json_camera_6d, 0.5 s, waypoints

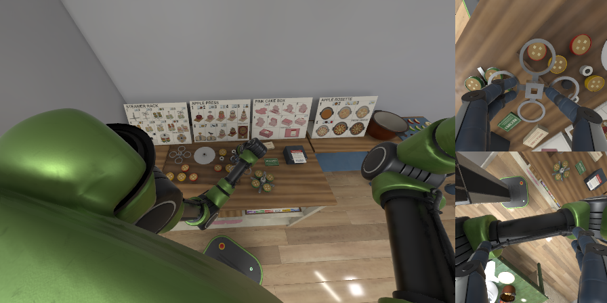R 301 106 176, 0 59 81, 54 -68 49, 126, tips 0 -75 146, 12 74 147, -12 74 147. L 81 73 889, 0 58 81, -65 -62 45, 46, tips 0 32 145, 12 -31 147, -12 -31 147. Base. Head 33 54. Camera 1706, 0 -59 -81
{"right": {"position": [0.301, 0.106, 0.176], "rotation": [-0.839, -0.440, 0.321, 0.544, -0.679, 0.493], "gripper": 0.126, "thumb": [0.000, -0.075, 0.146], "index": [0.012, 0.074, 0.147], "middle": [-0.012, 0.074, 0.147]}, "left": {"position": [0.081, 0.073, 0.889], "rotation": [-0.763, 0.524, -0.378, -0.646, -0.619, 0.445], "gripper": 0.046, "thumb": [0.000, 0.032, 0.145], "index": [0.012, -0.031, 0.147], "middle": [-0.012, -0.031, 0.147]}, "base": [0.000, 0.000, 0.000], "head": [0.576, 0.942]}

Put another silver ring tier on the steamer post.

{"right": {"position": [0.302, 0.107, 0.176], "rotation": [-0.839, -0.440, 0.320, 0.544, -0.680, 0.492], "gripper": 0.126, "thumb": [0.000, -0.075, 0.146], "index": [0.012, 0.074, 0.147], "middle": [-0.012, 0.074, 0.147]}, "left": {"position": [0.223, 0.114, 0.853], "rotation": [-0.912, 0.334, -0.238, -0.410, -0.738, 0.536], "gripper": 0.031, "thumb": [0.000, 0.020, 0.142], "index": [0.012, -0.022, 0.145], "middle": [-0.012, -0.022, 0.145]}, "base": [0.000, 0.000, 0.000], "head": [0.575, 0.942]}
